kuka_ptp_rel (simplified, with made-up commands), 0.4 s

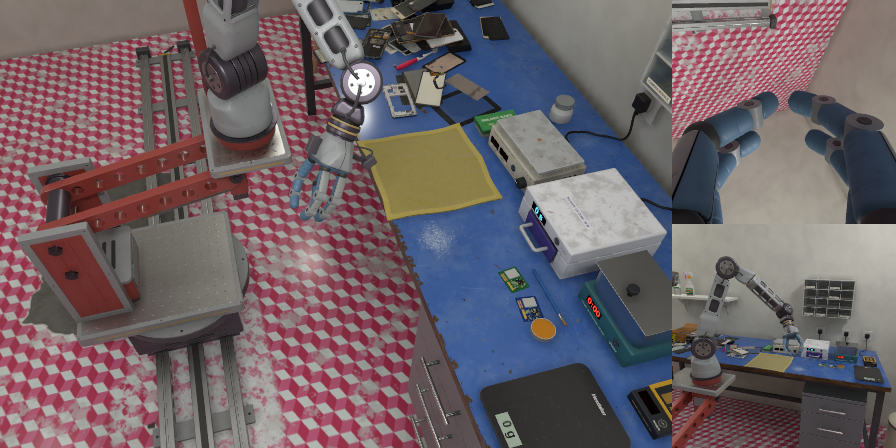R joints 61 13 119 -54 54 59, 391 -488 975, -52 -41 -75, 20 -91 36, 7, tips 18 -12 147, 18 12 147, -18 26 147, -18 -29 147. Torso joints 302. Base. Camera 288 -1199 1784, 13 63 -77, 97 -24 -3

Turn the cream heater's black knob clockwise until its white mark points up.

PTP_REL {A1 -9.98, A2 3.88, A3 0.45, A4 -10.78, A5 -2.76, A6 -18.09}
